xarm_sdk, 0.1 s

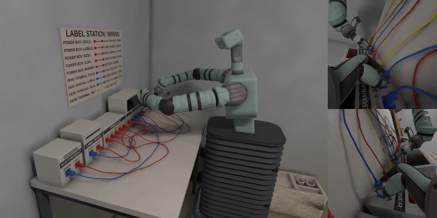R 636 -154 51, 39 3 -92, -3 100 2, 6, tips 13 26 104, 13 52 105, 5 37 55. L 635 28 50, 37 -1 -93, 1 100 -1, 6, tips 12 -26 104, 13 -52 105, 6 -37 54. Base. Camera 126 1266 574, 26 -90 -34, -96 -29 4
right.set_servo_cartesian([635.8, -153.6, 50.9, 178.7, 22.8, -179.0])
right.set_gripper_position(66)
right.move_thumb(13.4, 25.7, 104.2)
right.move_index(12.9, 51.7, 105.5)
right.move_middle(5.3, 37.4, 54.9)
left.set_servo_cartesian([635.3, 27.9, 50.2, -179.4, 21.8, 179.8])
left.set_gripper_position(61)
left.move_thumb(12.3, -26.4, 104.2)
left.move_index(13.4, -52.1, 105.0)
left.move_middle(5.6, -37.4, 54.2)
base.move(0.0, 0.0, 0.0)

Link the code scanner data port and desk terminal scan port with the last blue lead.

right.set_servo_cartesian([638.8, -153.2, 51.1, 178.6, 22.7, -178.5])
right.set_gripper_position(0)
right.move_thumb(13.5, 29.9, 103.3)
right.move_index(13.5, 47.2, 104.4)
right.move_middle(4.9, 37.5, 55.3)
left.set_servo_cartesian([635.1, 28.0, 50.5, -179.0, 22.0, 181.0])
left.set_gripper_position(0)
left.move_thumb(13.1, -31.4, 103.1)
left.move_index(14.1, -47.3, 103.6)
left.move_middle(5.6, -37.4, 56.2)
base.move(0.1, 0.0, 0.0)
